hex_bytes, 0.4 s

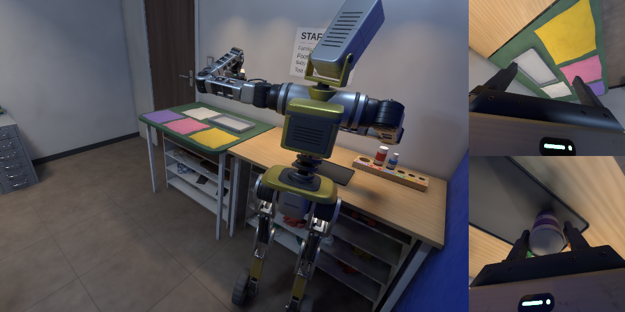R 478 574 1129, 0 100 0, -98 0 -19, 67. L 13 307 1415, -2 95 31, -100 0 -8, 110. Base. Camera 1451, 3 47 88, 100 -6 0

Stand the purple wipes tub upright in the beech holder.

7FF7FC802800800800761800800800800800800000800800800
